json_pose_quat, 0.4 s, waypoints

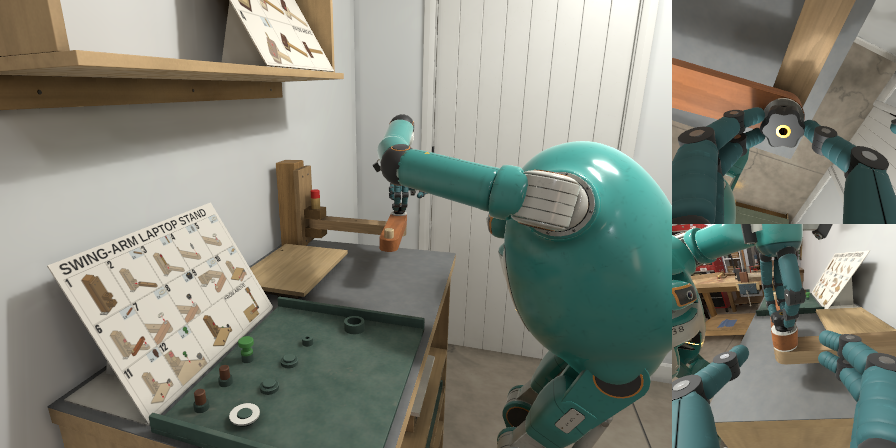R 489 -228 181, -12 98 -17, 99 12 0, 70, tips 0 -44 145, 12 42 147, -12 43 147. L 475 -114 175, 2 1 -100, 44 -90 0, 36, tips 0 26 145, 12 -27 146, -12 -26 146. Base. Camera 39 1124 510, 45 -85 -29, -89 -46 -3
{"right": {"position": [0.489, -0.228, 0.181], "rotation": [0.485, -0.506, -0.571, -0.427], "gripper": 0.070, "thumb": [0.000, -0.044, 0.145], "index": [0.012, 0.042, 0.147], "middle": [-0.012, 0.043, 0.147]}, "left": {"position": [0.475, -0.114, 0.175], "rotation": [0.004, -0.974, -0.225, -0.013], "gripper": 0.036, "thumb": [0.000, 0.026, 0.145], "index": [0.012, -0.027, 0.146], "middle": [-0.012, -0.026, 0.146]}, "base": [0.000, 0.000, 0.000]}

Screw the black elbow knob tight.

{"right": {"position": [0.489, -0.227, 0.181], "index": [0.012, 0.043, 0.147], "middle": [-0.012, 0.043, 0.146]}, "left": {"position": [0.475, -0.114, 0.176], "rotation": [0.004, -0.966, -0.257, -0.013], "gripper": 0.052, "thumb": [0.000, 0.037, 0.145], "index": [0.012, -0.036, 0.146], "middle": [-0.012, -0.036, 0.146]}}
